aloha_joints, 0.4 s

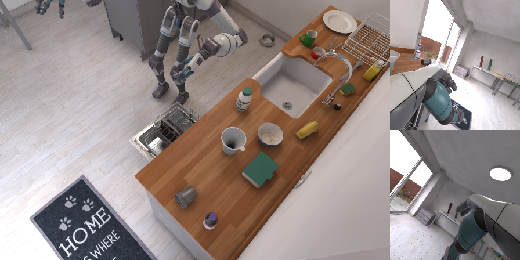R joints 52 42 -7 129 31 -70 27, 718 -270 1119, 67 10 -74, 73 11 67, 119, tips 21 -14 152, 30 130 154, 6 130 154. L joints -11 35 43 138 62 -52 54, 489 432 936, 56 -62 -55, -80 -57 -17, 56, tips 21 -20 153, 30 -96 155, 6 -96 155. Torso joints 516. Base. Camera 1321 1085 2147, -42 -25 -87, -59 81 5
[-0.195, 0.614, 0.758, 2.412, 1.084, -0.912, 0.948, 0.47, 0.021, -0.020, 0.153, 0.030, -0.096, 0.155, 0.006, -0.096, 0.155, 0.908, 0.733, -0.128, 2.244, 0.535, -1.228, 0.472, 1.00, 0.021, -0.014, 0.152, 0.030, 0.130, 0.154, 0.006, 0.130, 0.154, 0.516, 0.000, 0.000, 0.000]

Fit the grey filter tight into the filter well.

[-0.194, 0.614, 0.757, 2.410, 1.084, -0.912, 0.948, 0.47, 0.021, -0.019, 0.153, 0.030, -0.096, 0.155, 0.006, -0.096, 0.155, 0.909, 0.732, -0.130, 2.242, 0.535, -1.228, 0.471, 1.00, 0.021, -0.014, 0.152, 0.030, 0.130, 0.154, 0.006, 0.130, 0.155, 0.516, 0.028, -0.024, 0.078]
